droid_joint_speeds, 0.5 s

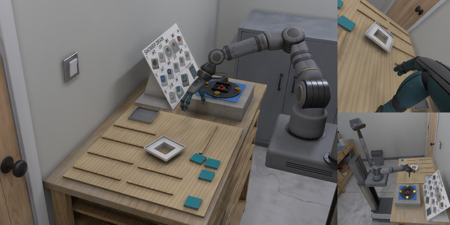R joints 68 61 79 104 -41 42 -37, 506 16 108, 0 0 -100, 58 81 0, 81, tips 12 -11 103, 18 89 104, 4 90 105. Torso joints 584. Base. Camera 79 1462 947, 30 -81 -50, -93 -36 2

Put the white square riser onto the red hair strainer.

[-0.77, 0.09, -0.17, -0.32, -0.08, -0.05, 0.13, 0.00, 0.000, 0.000, 0.000, 0.000, 0.000, 0.000, 0.000, 0.000, 0.000, 0.000, 0.000, 0.000, 0.000]
